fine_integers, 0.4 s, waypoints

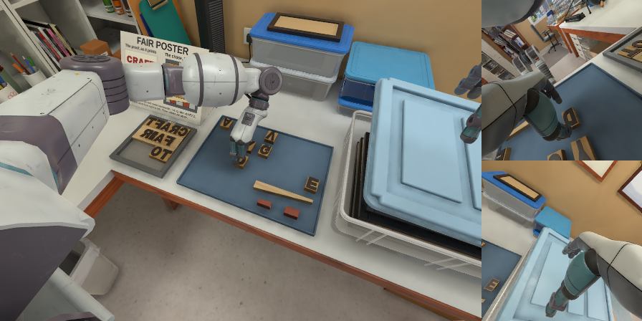R 651 -168 1199, 0 0 -100, 100 0 0, 119, tips 21 -14 152, 30 130 154, 6 130 155. L 595 282 856, -6 0 -100, 99 9 -6, 37, tips 21 -19 153, 22 -97 155, 9 -54 93. Camera 163 37 1466, 52 30 -80, 50 -87 0
65101,-16781,119870,-22187,-22201,-4,11900,2133,-1359,15191,2992,12962,15359,576,13029,15450,59515,28244,85599,-20875,-22893,639,3675,2116,-1853,15304,2167,-9729,15475,881,-5406,9308

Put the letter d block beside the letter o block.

65129,-16816,119860,-22184,-22196,-9,11900,2124,-1353,15192,2996,12954,15362,572,13023,15453,59537,28349,81731,-20858,-22906,615,3584,2089,-1858,15304,2117,-9729,15477,883,-5408,9278
